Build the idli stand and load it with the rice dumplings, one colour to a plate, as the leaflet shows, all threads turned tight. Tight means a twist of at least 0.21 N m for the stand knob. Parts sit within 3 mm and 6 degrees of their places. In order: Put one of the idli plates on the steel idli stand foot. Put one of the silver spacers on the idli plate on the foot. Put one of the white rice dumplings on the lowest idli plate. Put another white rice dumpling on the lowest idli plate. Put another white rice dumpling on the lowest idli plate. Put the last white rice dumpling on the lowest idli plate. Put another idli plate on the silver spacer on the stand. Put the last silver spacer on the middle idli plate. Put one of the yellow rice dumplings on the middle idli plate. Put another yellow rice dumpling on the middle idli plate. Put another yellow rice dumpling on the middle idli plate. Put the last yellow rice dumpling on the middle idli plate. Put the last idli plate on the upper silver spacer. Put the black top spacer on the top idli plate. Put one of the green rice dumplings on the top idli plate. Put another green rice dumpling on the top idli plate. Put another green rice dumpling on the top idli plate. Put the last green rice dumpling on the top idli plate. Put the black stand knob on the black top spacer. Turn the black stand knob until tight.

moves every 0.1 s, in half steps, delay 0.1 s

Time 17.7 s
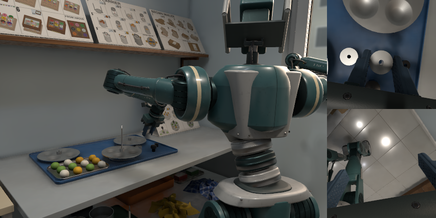C509 R652540550500600500596500527110e706503501 L481581578468587539577500564034e456509500

L452424437
L440446419
L433460410
L431464410
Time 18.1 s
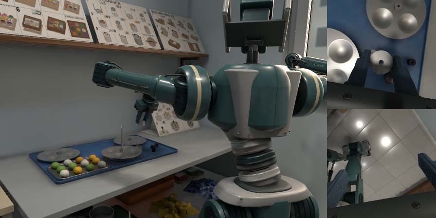C509 R652540550500600500596500527110e706503501 L472563566468587539577500564034e448504483

L431468410
L435472415
L449488433
L466504453500498502500
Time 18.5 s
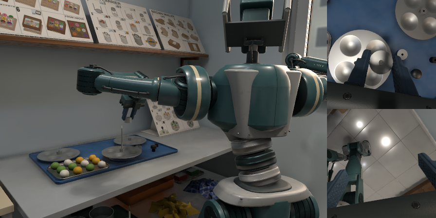C509 R652540550500600500596500527110e706503501 L459557549469587539577500564034e443510457

L481508475
L491506491
L496502497
hold
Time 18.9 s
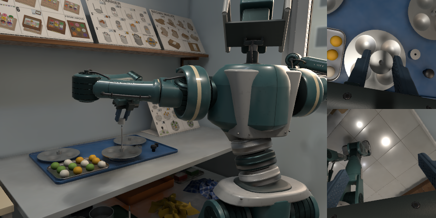C509 R652540550500600500596500527110e706503501 L453557540468587538577500564034e443513449

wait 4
L502500500
hold
hold
hold
L502502502495500495500
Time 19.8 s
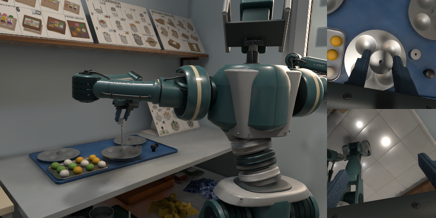C509 R652540550500600500596500527110e706503501 L453557540468587538577500564034e443513449

L501504504491500493500
L501510504
L500516502
L500520500
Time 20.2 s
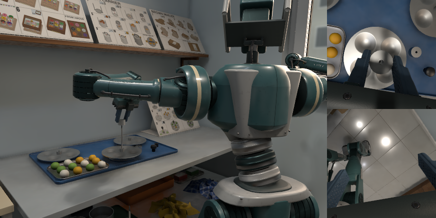C509 R652540550500600500596500527110e706503501 L453559540471589535577500564034e443512451

L498520500
L498520500
L500518500
L500512500
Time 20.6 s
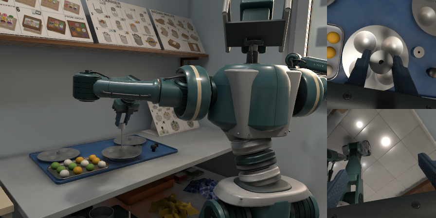C509 R652540550500600500596500527110e706503501 L453563540471589535577500564034e443513451

hold
hold
L500524500
L500550500504500503500
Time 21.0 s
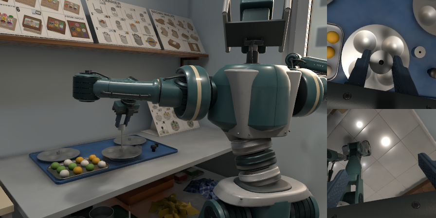C509 R652540550500600500596500527110e706503501 L453565540471589535577500564034e443513451

L500566500
L500566500504502503500
L502564498504500503500e501504508
L502558498504500503500e501500508
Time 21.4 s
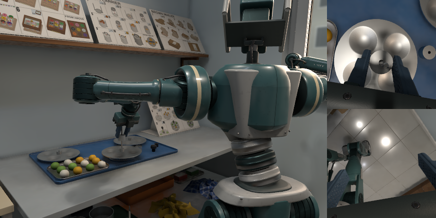C509 R652540550500600500596500527110e706503501 L453578540469587537577500564034e443516451

L502542498
L502528500500500500511
L500514498500500500500
L500504498
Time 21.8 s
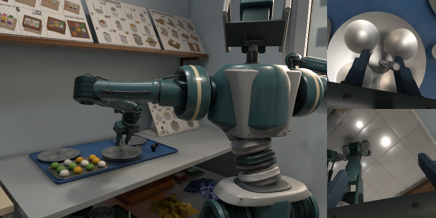C509 R652540550500600500596500527110e706503501 L453587540468587538577500564044e443516454

hold
L502496498
L510478487
L516458470498504498500
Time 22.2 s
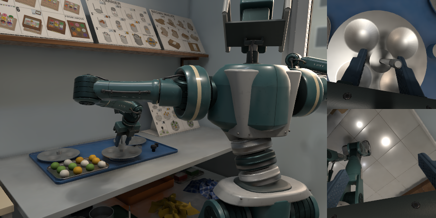C509 R652540550500600500596500527110e706503501 L454586540468587538577500564045e443516453

L499452447491516493500
L473462432483530490500
L440492433476542487500
L419518441472548486500
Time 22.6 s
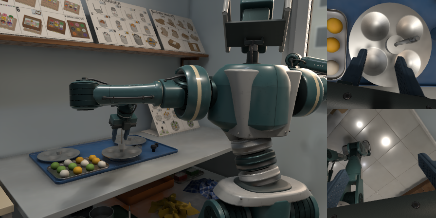C509 R652540550500600500596500527110e706503501 L451578528479591535586500551045e445519439

L409530443469550488500
L407532443467550491500
L409534443466550495500
L416534448470548498500
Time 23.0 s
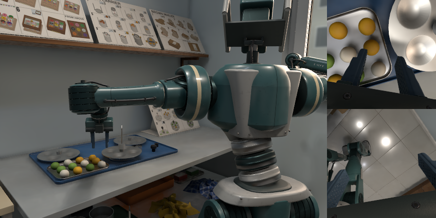C509 R652540550500600500596500527110e706503501 L432584515497599517598500517045e447520432

L439538461476540499500
L463540475482528502500
L483526488490514503500
L495510495496504501500
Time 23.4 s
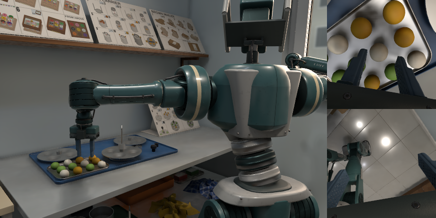C509 R652540550500600500596500527110e706503501 L421592508500600501600500492045e445519438

hold
hold
L500524498
L499546496
L499538496
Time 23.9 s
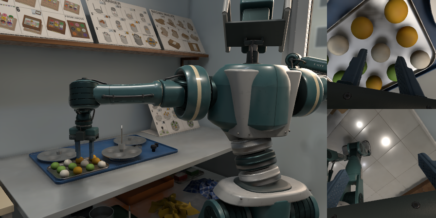C509 R652540550500600500596500527110e706503501 L421593508500600500600500491045e445519439

L498516500500500500484
L500504502
hold
hold
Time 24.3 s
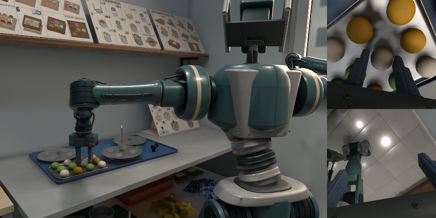C509 R652540550500600500596500527110e706503501 L420599507500600500600500491035e444519441

L500494500
L500468500
L500438500
L500408500
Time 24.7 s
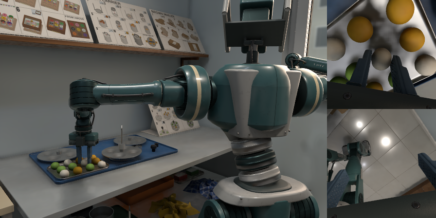C509 R652540550500600500596500527110e706503501 L420598507500600500600500491031e445519440

L499392504
L499394526
L497412554
Re500500498 L494454586e487470585
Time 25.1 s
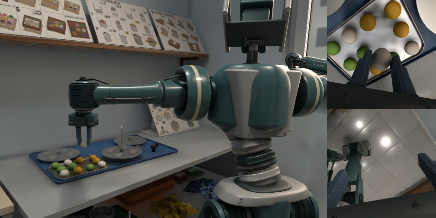C509 R652540550500600500596500527110e706503501 L420575509500600500600500491030e445518438

L495494608e490464608
L502514617e499464615
L521528614e507478610
L549528599
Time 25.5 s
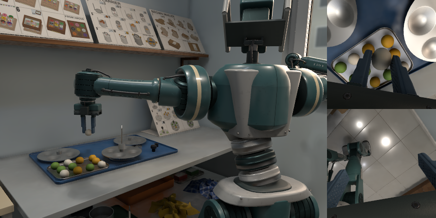C509 R652540550500600500596500527110e706503500 L420571530501600500600499491030e443511459

L578528579
L599526556
L610526537
L608536525
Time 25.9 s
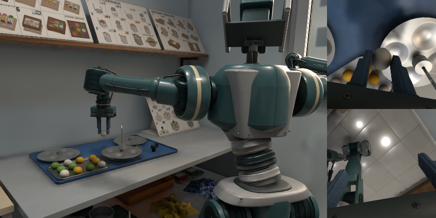C509 R652540550500600500596500527110e706503501 L434576548500600500600500491030e445510475

L596546519
L565554513
L531552506
L510536501
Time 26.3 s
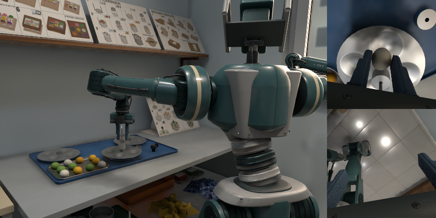C509 R652540550500600500596500527110e706503501 L454585553500600500600500491030e447512480

L504516501
hold
hold
hold
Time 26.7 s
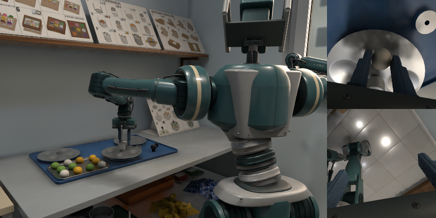C509 R652540550500600500596500527110e706503501 L455590553500600500600500491030e447514482

L498512500e501498504
L498520500e501502504
L500518500e501502504
L500510500500500500510
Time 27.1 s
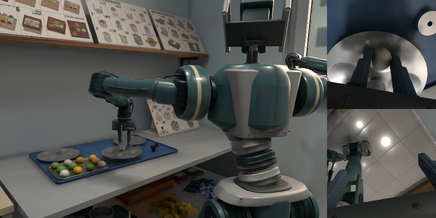C509 R652540550500600500596500527110e706503501 L455593553500600500600500491030e447514482

hold
hold
hold
L500494500
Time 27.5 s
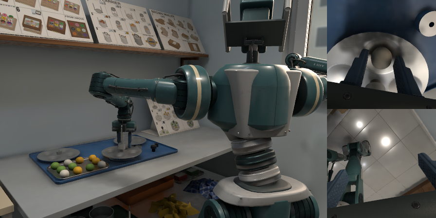C509 R652540550500600500596500527110e706502500 L455594553500600500600500491040e447514483

L500462500
L501428496
L500404482502498500500
L497404459506494499504
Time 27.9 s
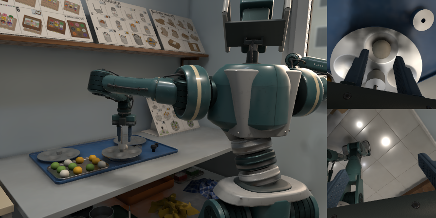C509 R652540550500600500596500527110e706502500 L455586553500600500600500491040e447512481

L492452424510488499500
L488512393514484498500
L477546384516482498500
L465554388518482500500
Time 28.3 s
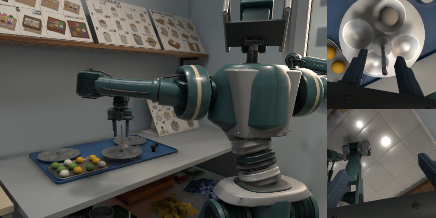C509 R652540550500600500596500527110e706502500 L453577534500600510600500501044e443512460

L451554397518484500500
L444552404516484500500e537540372
L446544420514486502500e540536400
L455532442510490501500
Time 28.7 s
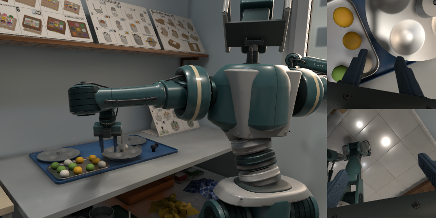C509 R652540550500600500596500527110e706503501 L443589513497597522599500513044e448521430

L474518468506494501500
hold
hold
hold
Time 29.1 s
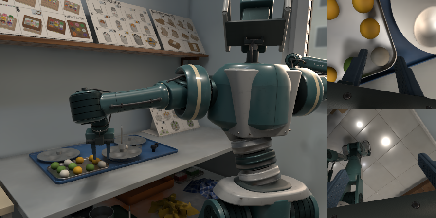C509 R652540550500600500596500527110e706502500 L438592507496596526599500517044e453525420

L500524500
L500546498
L500540498
L500516500
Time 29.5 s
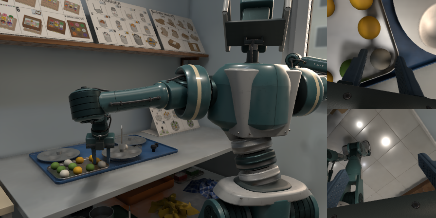C509 R652540550500600500596500527110e706502500 L438598507496597526599500517044e452524421

L500504500
hold
L500500500500500500485
hold
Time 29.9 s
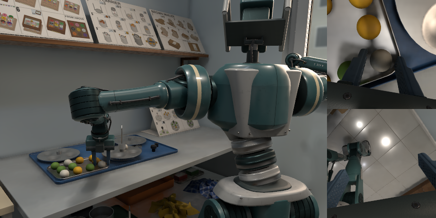C509 R652540550500600500596500527110e706502500 L438599507496597526599500517043e451523422

hold
hold
L502486502
L505464507
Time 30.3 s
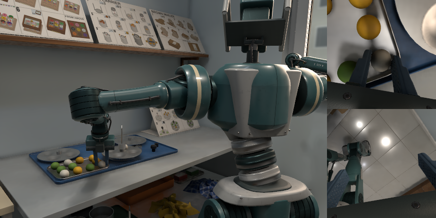C509 R652540550500600500596500527110e706502500 L438599507496597526599500517032e451523422

L517448522
L534446545
L550458565
L557478574
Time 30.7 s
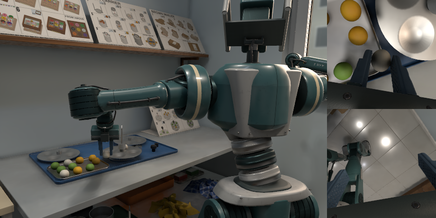C509 R652540550500600500596500527110e706502500 L443588513496596526599500517030e450523424

L550500565
L536518545
L519522523
L507512509
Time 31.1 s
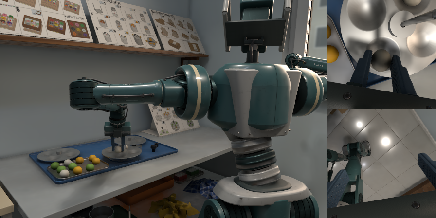C509 R652540550500600500596500527110e706502500 L452588525495597525599500517030e445518439

hold
hold
L500510500
L498520500
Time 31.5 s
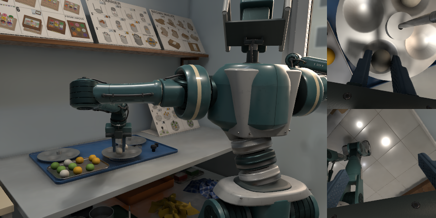C509 R652540550500600500596500527110e706502500 L453590526495596526599500517030e445518440

L498518500
L500510500500500500510
hold
hold
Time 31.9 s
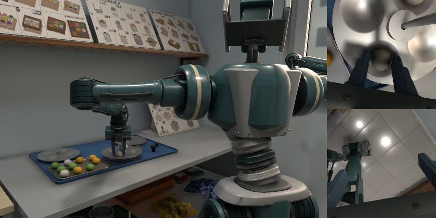C509 R652540550500600500596500527110e706502500 L453593526496597526599500517038e444518441

hold
L498494500
L494472497498498500500
L485450494498496500504
L454452484494486499500
